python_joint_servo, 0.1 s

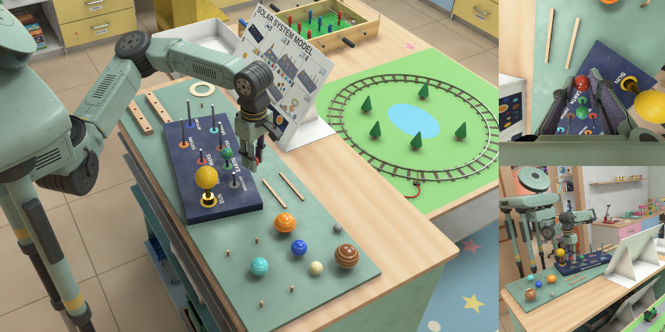R joints -33 105 77 110 72 97 5, 632 -188 128, 1 0 -100, -100 -8 -1, 25. Torso joints 579. Base. Camera -17 -914 1029, 48 55 -69, 75 -66 0
arm.servo_j([-0.570, 1.835, 1.340, 1.916, 1.251, 1.686, 0.092])
arm.gripper.move(0.025)
torso.move(0.579)
base.move(0.000, 0.000, 0.000)

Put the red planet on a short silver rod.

arm.servo_j([-0.734, 1.827, 1.275, 2.021, 1.209, 1.718, 0.137])
arm.gripper.move(0.000)
